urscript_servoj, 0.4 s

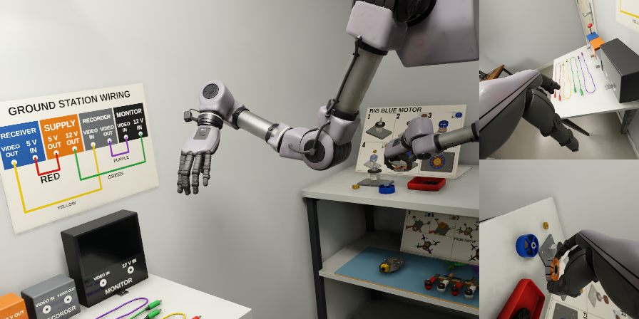R joints -26 20 99 -36 -37 23, 351 -473 91, 10 -62 -78, 99 6 9, 28, tips 14 15 124, 23 72 125, 5 44 65, -12 41 57, -27 39 52. L joints 24 1 89 -40 -115 93, 485 385 254, 9 3 -100, 33 -95 0, 96, tips 15 12 123, 26 -105 124, 5 -106 125, -16 -106 122, -40 -102 103. Torso joints 805. Base. Camera -362 1111 516, 68 -71 -19, -74 -67 -12
servoj([-0.4624, 0.3549, 1.7350, -0.6325, -0.6521, 0.4052]) # right
rq_move(181) # right
set_thumb([0.014, 0.015, 0.124]) # right
set_index([0.023, 0.072, 0.125]) # right
set_middle([0.005, 0.044, 0.065]) # right
set_ring([-0.012, 0.041, 0.057]) # right
set_little([-0.027, 0.039, 0.052]) # right
servoj([0.4173, 0.0132, 1.5569, -0.7047, -2.0102, 1.6306]) # left
rq_move(0) # left
set_thumb([0.015, 0.012, 0.123]) # left
set_index([0.026, -0.105, 0.124]) # left
set_middle([0.005, -0.106, 0.125]) # left
set_ring([-0.016, -0.106, 0.122]) # left
set_little([-0.040, -0.102, 0.103]) # left
set_torso([0.805])
set_base([0.000, 0.000, 0.0000])

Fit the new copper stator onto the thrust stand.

servoj([-0.2418, 0.4629, 1.6650, -0.2709, -0.6481, 0.0628]) # right
rq_move(221) # right
set_thumb([0.017, 0.033, 0.121]) # right
set_index([0.021, 0.054, 0.121]) # right
set_middle([0.005, 0.045, 0.063]) # right
set_ring([-0.012, 0.043, 0.055]) # right
set_little([-0.027, 0.039, 0.051]) # right
set_base([0.000, 0.000, -0.0004])
